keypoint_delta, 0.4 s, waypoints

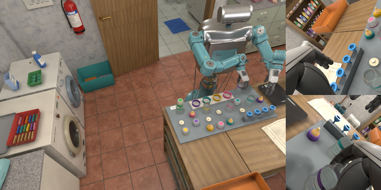R 684 1111 974, 0 100 0, 24 0 -97, 54, tips 15 12 124, 21 81 125, 4 81 125. L 770 992 837, 0 100 0, 27 0 96, 96, tips 15 12 123, 21 -106 124, 4 -106 125. Base. Camera 2063, -7 76 64, 100 9 0

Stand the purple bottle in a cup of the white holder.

R500500500503500489497500510t500502500i500493500m500492500 L496499499498500496501500505t500492501i500508501m500508500
